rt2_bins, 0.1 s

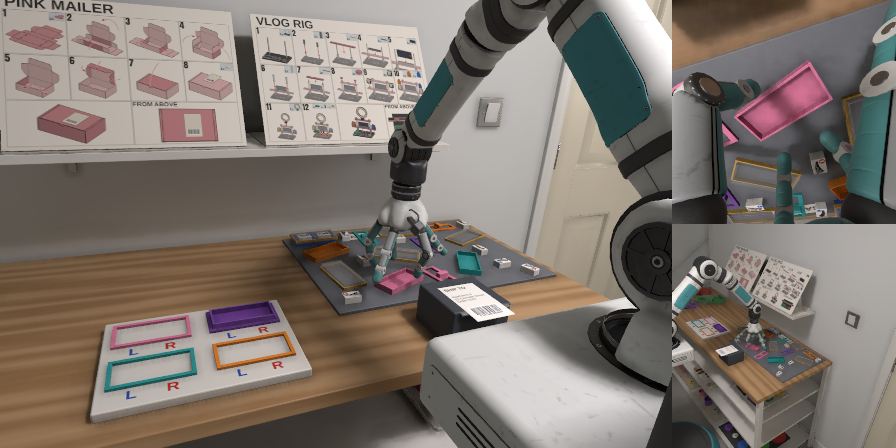R 605 -19 53, 0 0 -100, 93 36 0, 82, tips 0 -49 147, 111 -36 131, 29 40 147, -29 40 147, -111 -36 131. Base. Camera -149 446 453, 87 -36 -34, -37 -93 4

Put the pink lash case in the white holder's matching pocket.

0 128 128 128 128 128 129 121 128 128 128 128 128 128 128 128 128 128 128 128 128 128 128 128 128 128
